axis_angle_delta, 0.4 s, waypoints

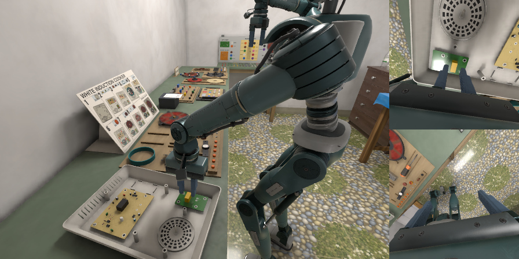R 361 -208 1185, 0 0 -100, 0 -100 0, 110. L 176 535 833, 0 0 -100, 93 37 0, 27. Base. Camera -131 849 1275, 58 -66 -47, -75 -66 -1

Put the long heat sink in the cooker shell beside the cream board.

right position: 0.0 0.0 0.0
left position: 5.3 -5.0 2.7; rotation: 0.02 -0.04 1.00 1.9; gripper: 8.5
